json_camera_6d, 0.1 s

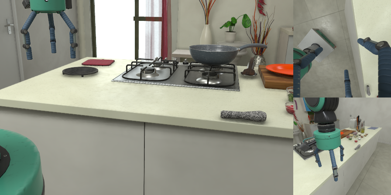R -293 -127 930, -1 95 30, -23 -30 93, 128. Camera 366, 1 -95 -30
{"arm": {"position": [-0.293, -0.127, 0.930], "rotation": [-0.973, 0.061, -0.221, -0.230, -0.299, 0.926], "gripper": 0.128}}

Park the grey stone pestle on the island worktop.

{"arm": {"position": [-0.281, -0.125, 0.930], "rotation": [-0.975, 0.058, -0.213, -0.221, -0.299, 0.928], "gripper": 0.090}}
